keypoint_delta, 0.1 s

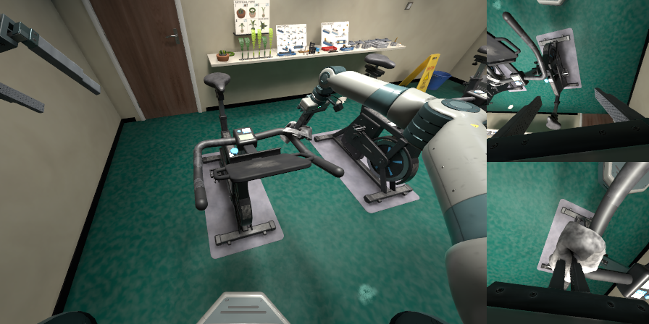R 254 499 670, -22 97 14, -86 -13 -49, 11. L -397 187 371, 12 88 45, -96 22 -18, 128. Base. Head 0 47. Camera 1512, 0 73 68, 100 0 0

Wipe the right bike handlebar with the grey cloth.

R530508455465492508476489511 L500500500501499500501499500 B500500500
